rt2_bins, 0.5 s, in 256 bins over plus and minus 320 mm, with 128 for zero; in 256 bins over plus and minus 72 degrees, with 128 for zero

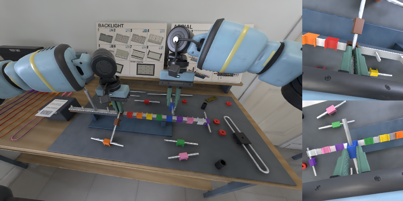R 504 -45 163, -29 1 -96, 1 100 1, 17. L 501 179 103, 1 -1 -100, 4 100 -1, 7. Base. Camera 208 8 431, 74 8 -67, 10 -99 0

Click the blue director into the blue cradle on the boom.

0 128 128 128 128 128 128 254 128 128 136 128 128 128 255 128 128 128
